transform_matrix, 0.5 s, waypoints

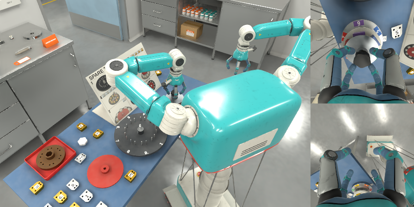R 337 -286 168, 0 0 -100, -71 71 0, 71, tips 0 -42 123, 42 0 123, 0 42 123, -42 0 123. L 339 110 133, 1 0 -100, 39 92 0, 49, tips 0 31 123, 31 0 123, 0 -31 123, -31 0 123. Base. Camera -421 544 908, 66 -28 -70, -40 -91 -2
right matrix: -0.707 -0.707 -0.004 0.337 -0.707 0.707 0.002 -0.286 0.001 0.004 -1.000 0.168; gripper: 0.071; thumb: 0.000 -0.042 0.123; index: 0.042 0.000 0.123; middle: 0.000 0.042 0.123; ring: -0.042 0.000 0.123
left matrix: -0.919 0.393 0.006 0.339 0.393 0.919 -0.003 0.110 -0.006 -0.001 -1.000 0.133; gripper: 0.049; thumb: 0.000 0.031 0.123; index: 0.031 0.000 0.123; middle: 0.000 -0.031 0.123; ring: -0.031 0.000 0.123
base: 0.000 0.000 0.000

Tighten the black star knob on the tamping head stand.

right matrix: -0.707 -0.707 -0.003 0.337 -0.707 0.707 0.002 -0.286 0.001 0.004 -1.000 0.168; thumb: 0.000 -0.042 0.124; middle: 0.000 0.043 0.122; ring: -0.043 0.000 0.123
left matrix: -0.937 0.348 0.002 0.339 0.348 0.937 -0.004 0.109 -0.004 -0.003 -1.000 0.134; gripper: 0.039; thumb: 0.000 0.027 0.123; index: 0.027 0.000 0.124; middle: 0.000 -0.027 0.123; ring: -0.026 0.000 0.123
